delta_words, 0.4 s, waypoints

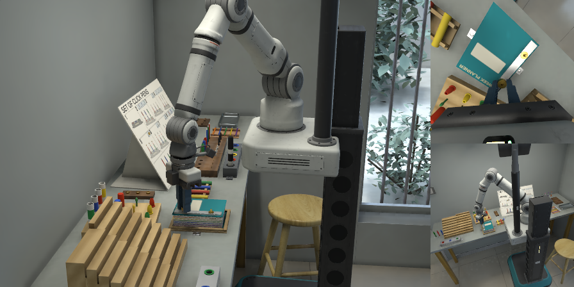R -90 683 1477, 0 100 -1, 59 0 -81, 19. Base. Camera 1531, 0 32 95, 100 0 0

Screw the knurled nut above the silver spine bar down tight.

R away 1 cw 46 close 19 B500500500
